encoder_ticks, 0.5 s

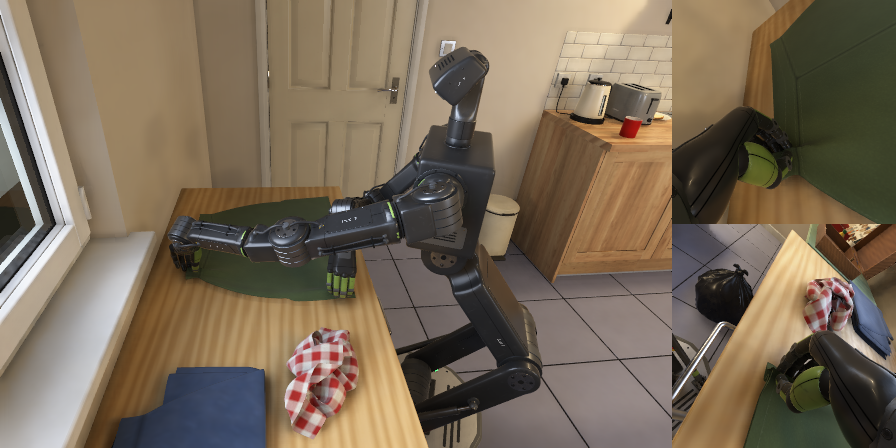R joints 37 5 -69 110 54 -80 -21, 240 138 813, 0 0 -100, -28 96 0, 0, tips 17 47 118, 20 61 123, 4 64 123, -12 65 122, -28 66 109. L joints 71 21 -70 30 100 -56 -54, 675 204 816, 0 -1 -100, -64 77 -1, 2, tips 17 -46 118, 21 -61 123, 4 -65 124, -12 -64 122, -28 -66 109. Torso joints 395. Base. Camera 49 1050 1574, 21 -83 -51, -96 -28 5
2470,2107,1258,3299,2661,1142,1805,0,17,47,118,20,61,123,4,64,123,-12,65,122,-28,66,109,2858,2284,1255,2390,3181,1412,1437,2,17,-46,118,21,-61,123,4,-65,124,-12,-64,122,-28,-66,109,395,0,0,2048

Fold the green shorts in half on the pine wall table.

2470,2114,1261,3302,2666,1141,1801,24,14,25,125,21,65,126,4,66,125,-12,66,122,-28,67,109,2862,2266,1258,2357,3183,1409,1422,22,15,-27,125,21,-65,126,4,-65,125,-12,-65,122,-28,-67,109,395,0,0,2048
